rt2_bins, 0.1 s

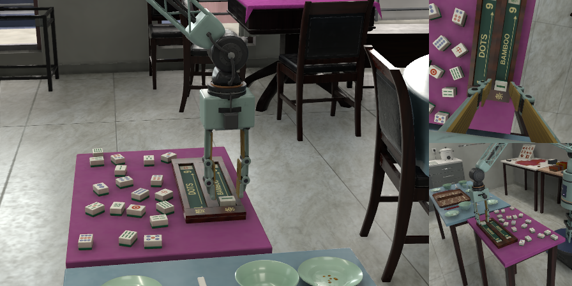R 895 443 61, 0 0 -100, 89 46 0, 55. Base. Camera 1344 -1051 736, -29 90 -34, 95 31 0

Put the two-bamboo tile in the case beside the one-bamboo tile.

0 119 131 131 128 128 139 176 128 128 128
